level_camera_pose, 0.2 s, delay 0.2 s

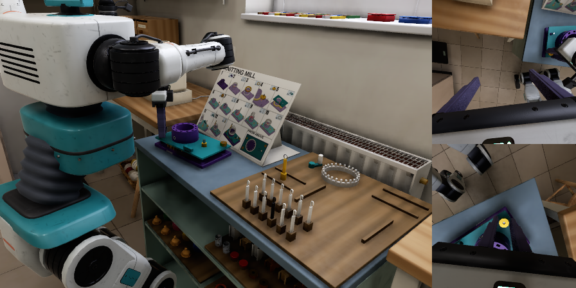R -194 458 1115, 0 100 0, -7 0 100, 31. L -389 229 1255, 0 100 0, 79 0 -61, 128. Base. Camera 1236, 1 41 91, 100 -1 0
R452615529500600500493500600031 L403557564500600500579500439128 B500500500

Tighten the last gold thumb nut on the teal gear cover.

R452615529500600500414500552031
